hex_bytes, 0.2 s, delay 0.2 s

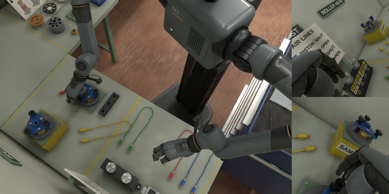R -335 1076 462, 0 100 0, -73 0 -68, 35, tips 17 21 123, 26 72 124, 6 72 125, -13 40 67. L 57 953 167, -34 93 -16, 90 37 22, 36, tips 17 -21 124, 26 -73 125, 6 -73 125, -13 -40 67. Camera 2023, -1 92 40, 100 1 0

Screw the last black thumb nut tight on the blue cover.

8077F78038148082DEA358008008008008008008008008008008008007FF8018008008007FFA23800800800800800800800800800800800800
